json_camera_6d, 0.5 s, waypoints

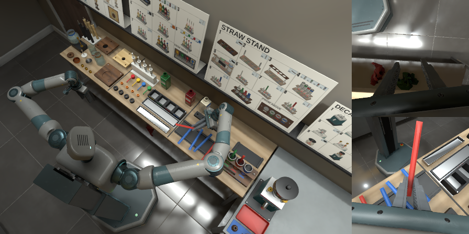R 119 72 1467, -66 44 60, -12 -86 51, 13. L -652 -131 1657, 2 46 89, -88 -41 23, 55. Base. Camera 1488, -2 -46 -89
{"right": {"position": [0.119, 0.072, 1.467], "rotation": [-0.738, -0.267, -0.620, -0.115, -0.855, 0.505], "gripper": 0.013}, "left": {"position": [-0.652, -0.131, 1.657], "rotation": [-0.467, 0.791, -0.396, -0.884, -0.409, 0.225], "gripper": 0.055}, "base": [0.000, 0.000, 0.000]}

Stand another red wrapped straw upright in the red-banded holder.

{"right": {"position": [0.167, 0.099, 1.362], "rotation": [-0.201, -0.874, -0.442, 0.400, -0.485, 0.778], "gripper": 0.000}, "left": {"position": [-0.652, -0.130, 1.657], "rotation": [-0.467, 0.792, -0.393, -0.884, -0.409, 0.226], "gripper": 0.055}, "base": [0.000, 0.000, 0.000]}
